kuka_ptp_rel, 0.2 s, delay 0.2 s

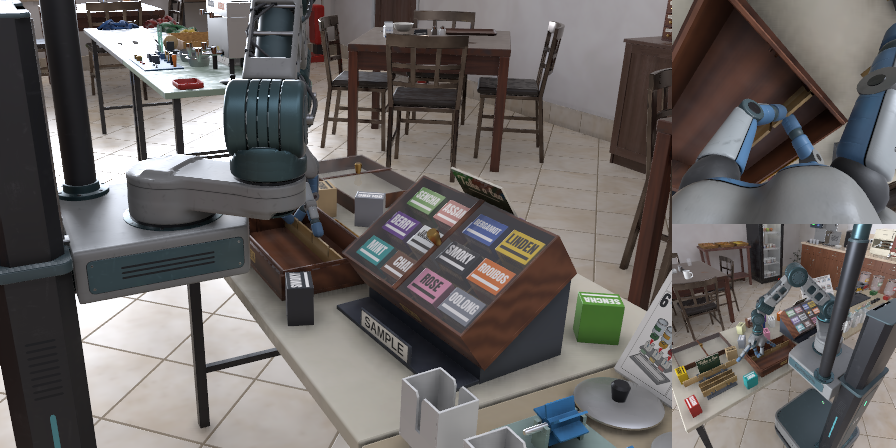R joints 44 -106 42 104 -1 31 62, 365 249 53, 1 6 -100, 100 1 1, 0, tips 0 -8 157, 127 0 135, 0 8 157, -126 0 136. Torso joints 588. Base. Camera -166 -1065 594, 40 84 -37, 90 -43 1

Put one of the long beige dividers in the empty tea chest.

GRIP(0.1)
SET_thumb({thumb_x 0.0, thumb_y -17.1, thumb_z 11.2})
SET_middle({middle_x 0.0, middle_y 18.2, middle_z 19.4})
